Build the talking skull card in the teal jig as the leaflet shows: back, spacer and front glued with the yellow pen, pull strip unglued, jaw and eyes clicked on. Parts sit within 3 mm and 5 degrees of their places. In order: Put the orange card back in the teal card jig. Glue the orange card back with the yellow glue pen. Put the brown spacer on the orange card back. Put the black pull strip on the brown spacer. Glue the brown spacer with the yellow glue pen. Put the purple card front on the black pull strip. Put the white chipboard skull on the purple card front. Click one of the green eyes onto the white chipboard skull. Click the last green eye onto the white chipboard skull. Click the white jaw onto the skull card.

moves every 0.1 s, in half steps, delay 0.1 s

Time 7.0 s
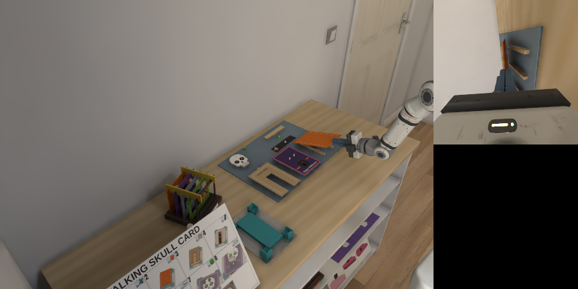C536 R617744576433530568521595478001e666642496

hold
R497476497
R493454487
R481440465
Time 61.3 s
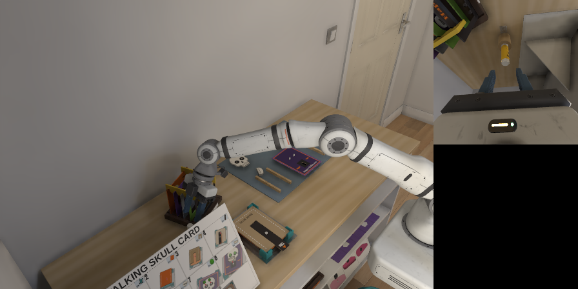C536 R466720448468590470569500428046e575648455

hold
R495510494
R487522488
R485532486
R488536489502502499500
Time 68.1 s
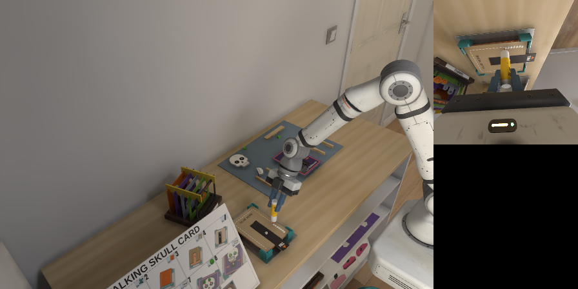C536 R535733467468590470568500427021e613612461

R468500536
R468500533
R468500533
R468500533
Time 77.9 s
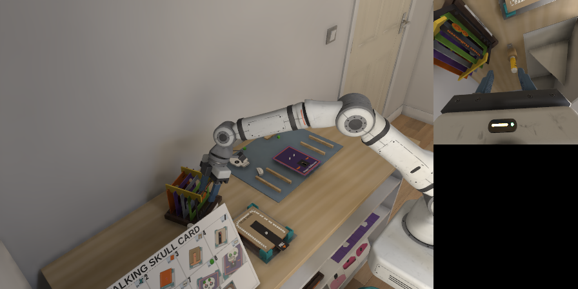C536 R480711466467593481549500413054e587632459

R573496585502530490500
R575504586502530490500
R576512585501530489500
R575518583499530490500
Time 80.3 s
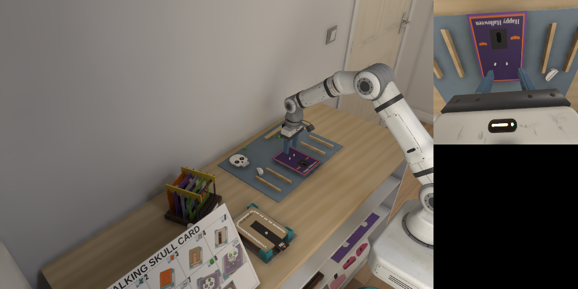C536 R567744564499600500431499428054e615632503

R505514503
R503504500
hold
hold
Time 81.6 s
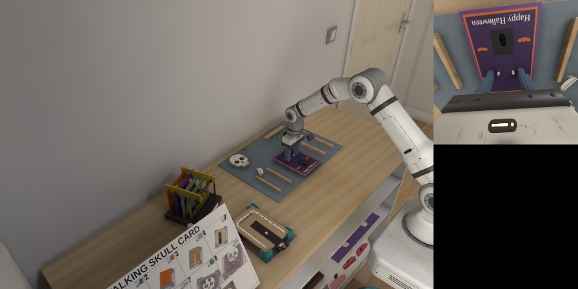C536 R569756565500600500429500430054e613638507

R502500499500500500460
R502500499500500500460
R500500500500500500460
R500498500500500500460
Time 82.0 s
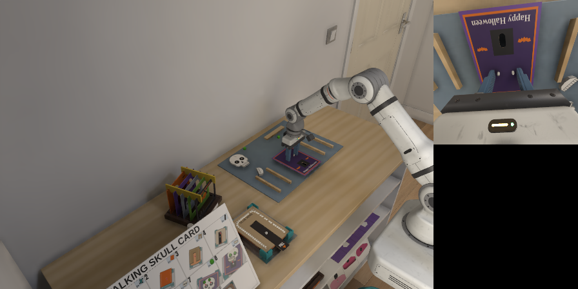C536 R570756565500600500429500430043e613638507

R500498500500500500490
R500498500500500500490
R500500500500500500490
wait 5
R500488500
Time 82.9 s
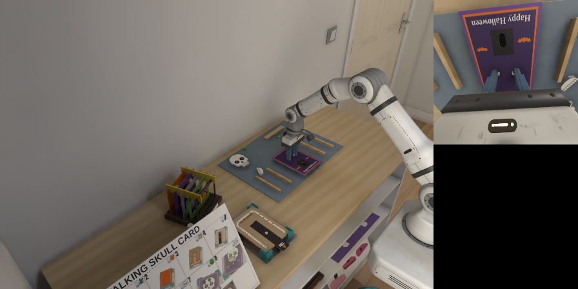C536 R569756565500600500429500430037e613638507

R499472496
R493450482
R484436463
R471444435499502498500
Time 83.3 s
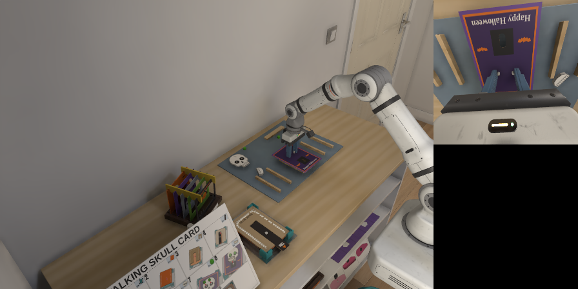C536 R568749562500600501429500430037e614634505

R461464415
R456484403
R455494402498500501500
R456498400
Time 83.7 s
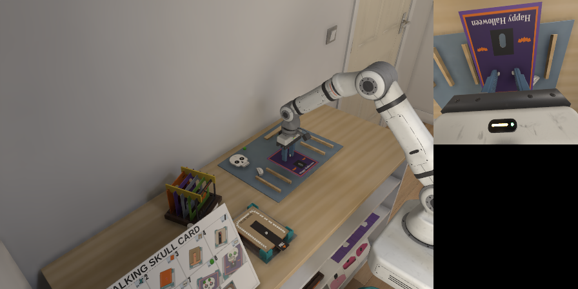C536 R560742545501600500428501430037e612626494

R455500402
R455500402
R455500402500502500500
R455498402
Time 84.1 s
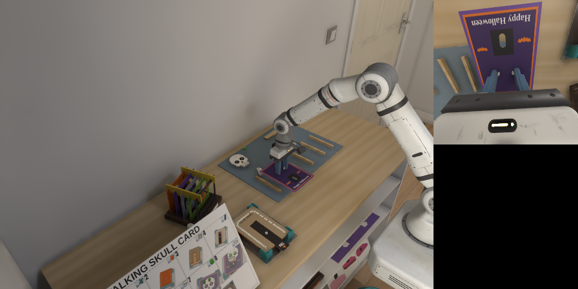C536 R551742524500600500428500431037e608623484

R455498399
R456500400
R455500402498500501500
R455500405
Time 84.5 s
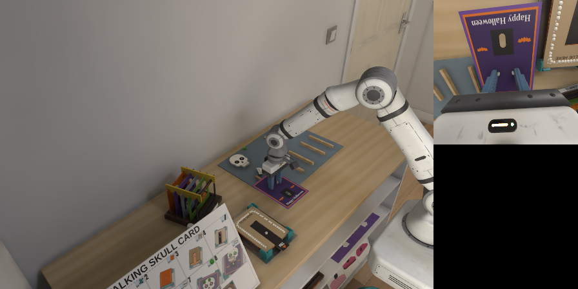C536 R541742503500600501427501431037e604621473

R455502405
R455510412
R456516422
R462522438498502501500
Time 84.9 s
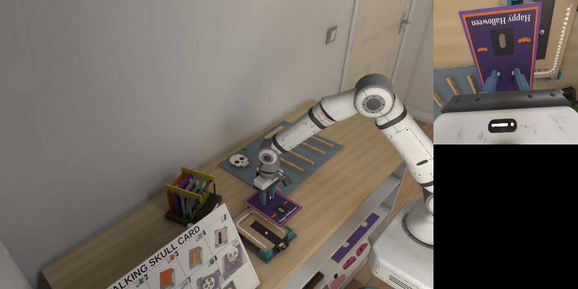C536 R532743484500600500427500431037e599622464

R467522452
R477520467
R483514480
R493508492
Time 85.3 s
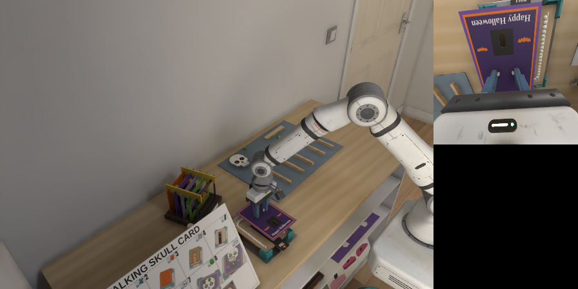C536 R525748474500600500427500432037e593626459

hold
R500500500
hold
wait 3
R487502485
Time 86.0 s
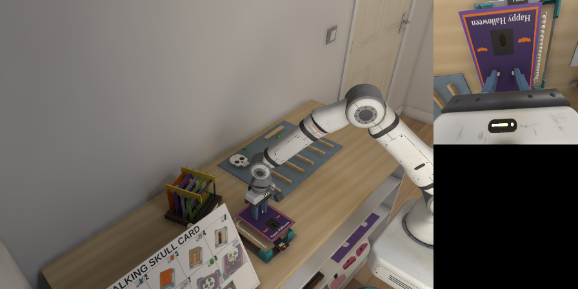C536 R525749474500600500427500432037e592627459

R475508471502498499500
R471514470
R478518477
R487520488
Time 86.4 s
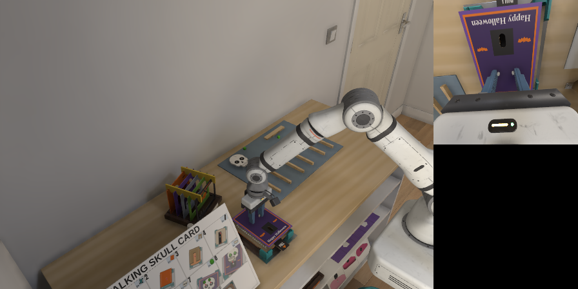C536 R521750469500600501427501431037e589629457

R496522495
R500514500
hold
hold
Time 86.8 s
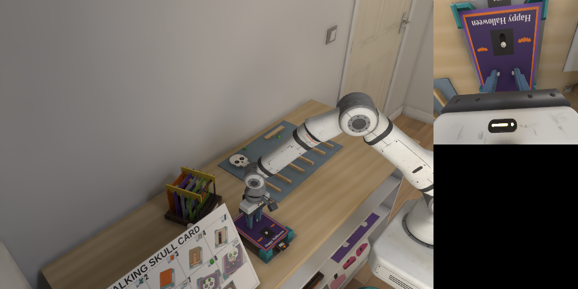C536 R519754468500600501427500431037e586632456

hold
hold
R499504498502500499513
hold
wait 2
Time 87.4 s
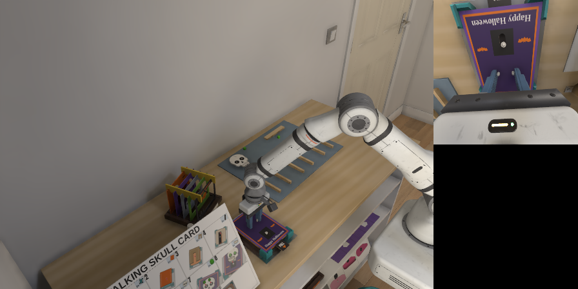C536 R519754468500600501427501431041e586632456

hold
hold
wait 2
R499490498
R500476503
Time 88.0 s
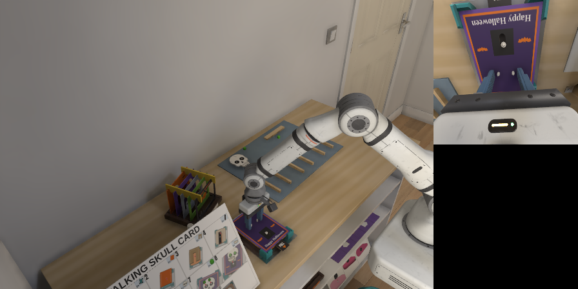C536 R519754468500600501427501431050e586632456

R497450524501500502500
R495434552503500503540
R490438583504500505540
R488454603504500505540
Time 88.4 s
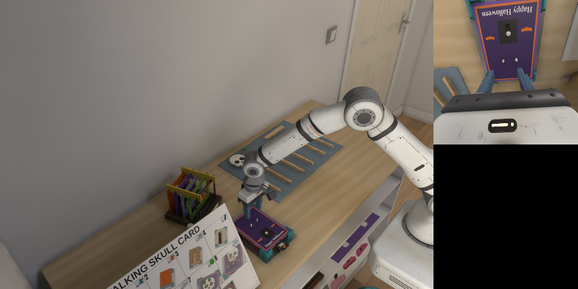C536 R518743475499600502428501431050e590628458

R487468614505500506540
R487478617507498505540
R487484617507498505540
R486490618507500505540
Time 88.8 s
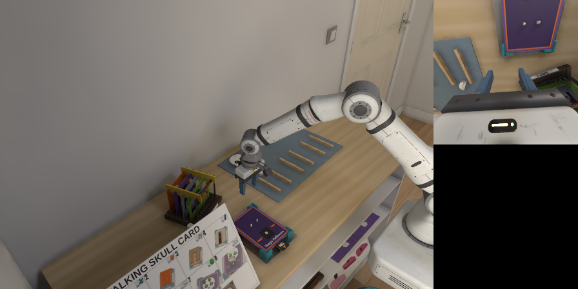C536 R515737499495600506428500431060e593628467

R487492620507500508500
R487498620507498508500
R487502620507498505500
R486508618507500505500
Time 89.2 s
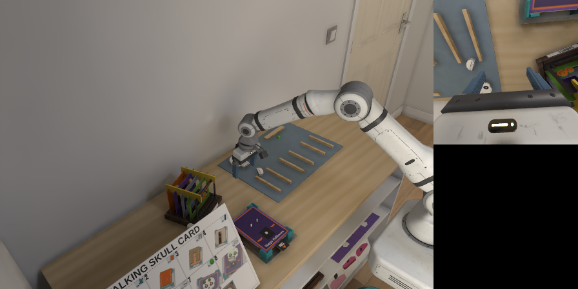C536 R513736524491599510429500430095e592634478

R487514617508500506500
R489518615507500508500
R488522611505500506500
R488526603507500505500
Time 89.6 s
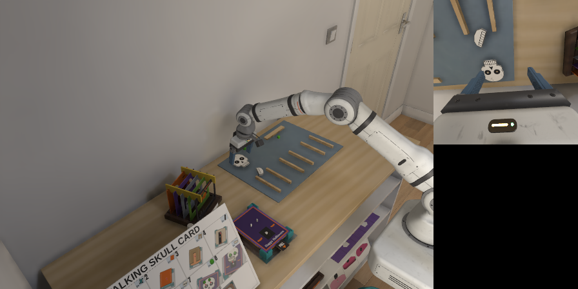C536 R510739549487598513429500430096e590645491

R489528586507500505500
R492528565
R496526541503500503500
R497524521
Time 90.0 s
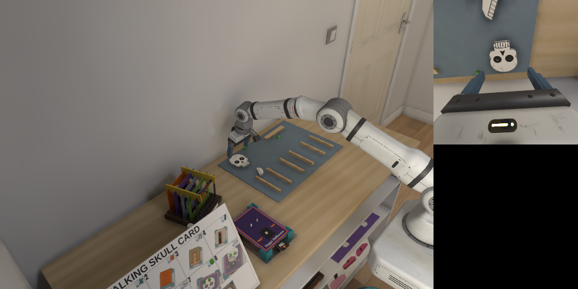C536 R508745565485597516429500430096e588660500

R499514508
hold
hold
hold
R499498498
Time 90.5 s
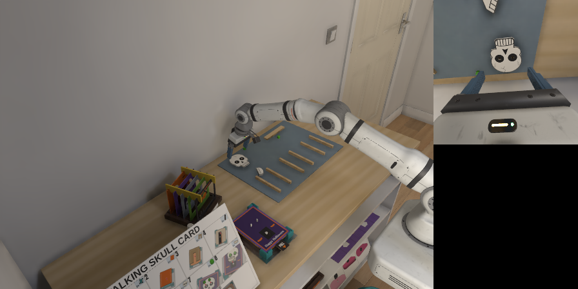C536 R508747567484597517429500430096e587664502

hold
hold
hold
R498512501501498502500
R496526501
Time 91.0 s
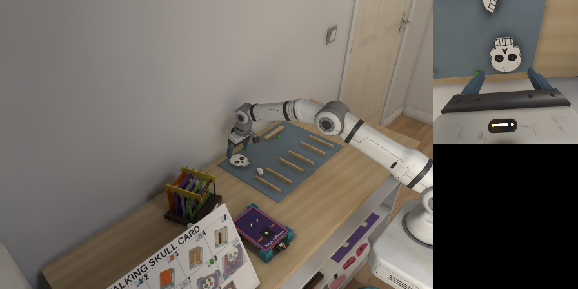C536 R507747567484597517429500430096e587664502

R496534501
R496532498
R499530498
R500524500
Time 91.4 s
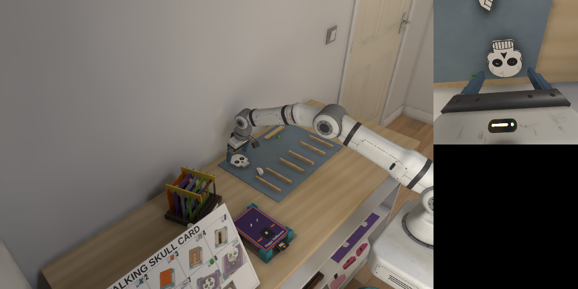C536 R506754567483597517429500429096e586667503

R500514500
hold
hold
R500500500500500500460
R500500500500500500460
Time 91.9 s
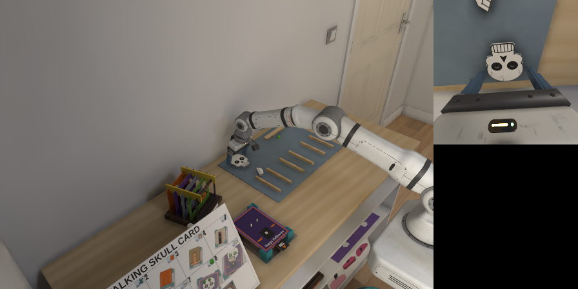C536 R506757567483597517429500429096e586669503

R500500500500500500460
R500498500501500502460
R502500499500500500460
R502500499500500500490
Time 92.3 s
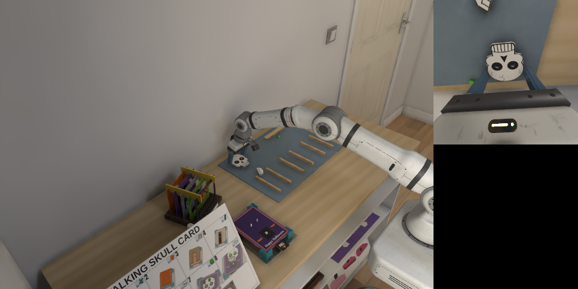C536 R506757567483597518429500429078e586669503

R500500500500500500490
R500500500500500500490
hold
hold
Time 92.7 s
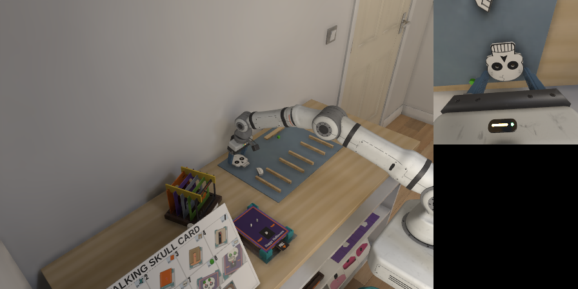C536 R506757567483597517429500429078e586669503

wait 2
R500488500
R502472499
R503446485
R504426468
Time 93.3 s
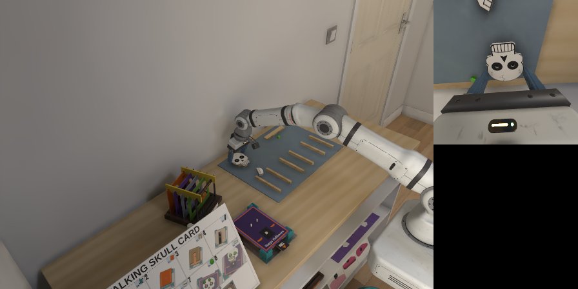C536 R507753567483597517429500429078e586667503

R506424439
R509440416
R510458401500502500500
R510470396
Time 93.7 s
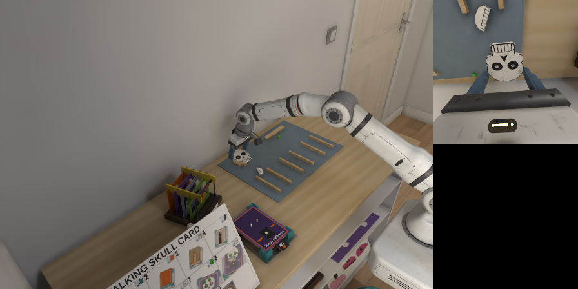C536 R508740553483597518429500429078e589651495

R511480393
R512484392
R512490392
R512494392499502498500
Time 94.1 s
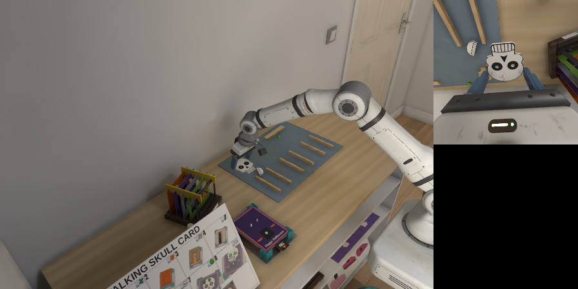C536 R510735530483597518429500430078e592636482

R512500392
R511502390
R511506390
R511512393
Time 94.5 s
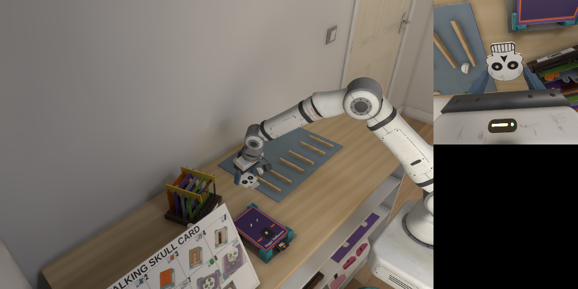C536 R513735508483597518428501431078e595628470

R512518395
R510520396
R510524401500502500500
R509532413
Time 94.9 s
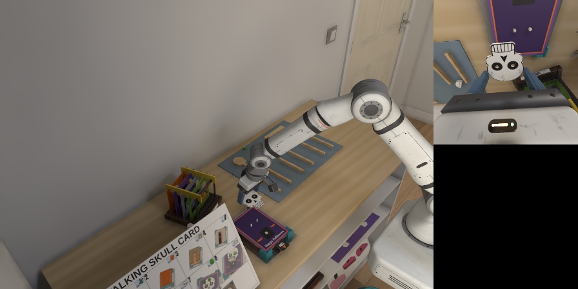C536 R515739485483597518428501431078e595624460

R506536431
R505538451
R504534470
R502526487
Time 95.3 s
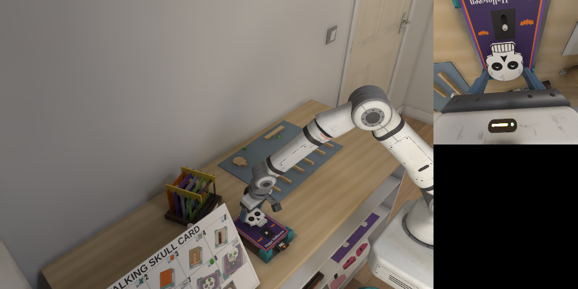C536 R517747472484597519427501431078e593625453

R500514497
R500504500498500501500
hold
hold
